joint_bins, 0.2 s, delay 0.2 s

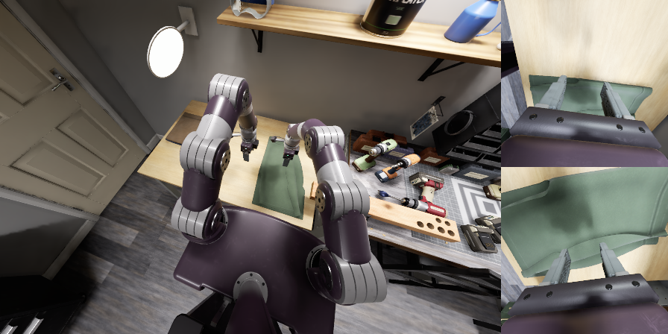R joints -23 69 6 64 0 42 105, 534 11 928, -2 0 -100, 99 13 -2, 56. L joints 2 43 18 94 0 25 -92, 471 204 974, 0 0 -100, 100 1 0, 65. Torso joints 848. Base. Head 20 60. Camera 6 24 1706, 46 17 -87, 35 -94 0

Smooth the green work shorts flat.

127 144 126 114 128 127 119 163 128 128 128 128 128 128 128 177 128 128 128 128 128 128
